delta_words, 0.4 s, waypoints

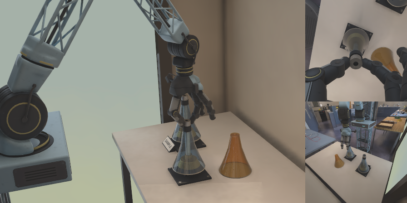R 78 677 1549, 0 100 0, 82 0 57, 20, tips 0 -23 174, 30 95 177, 0 20 176, -30 95 176. Base. Camera 902, -2 36 93, 100 7 0

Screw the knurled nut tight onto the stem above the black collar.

R up 2 near 2 cw 49 close 15t500523490i500500500m500466482r500500500 B500500500
